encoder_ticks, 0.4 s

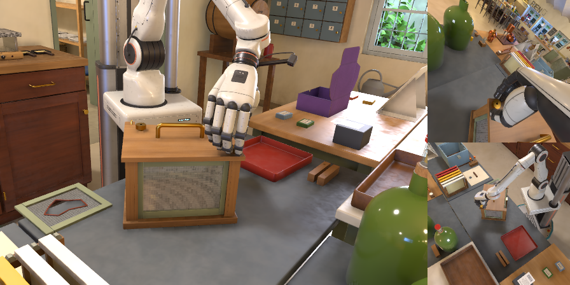R joints -17 12 115 -62 54 80, 610 54 947, -1 0 -100, 69 -72 -1, 31, tips 21 40 177, 30 92 178, 6 92 178, -18 94 173, -39 97 155. Torso joints 496. Base. Camera 1278 -424 1282, -79 48 -38, 49 87 8
1857,2184,3353,1345,2662,2960,31,21,40,177,30,92,178,6,92,178,-18,94,173,-39,97,155,496,0,0,2048

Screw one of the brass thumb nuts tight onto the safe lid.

1857,2183,3354,1345,2660,2962,6,22,51,175,30,81,177,6,85,177,-18,82,173,-39,84,155,496,0,0,2048
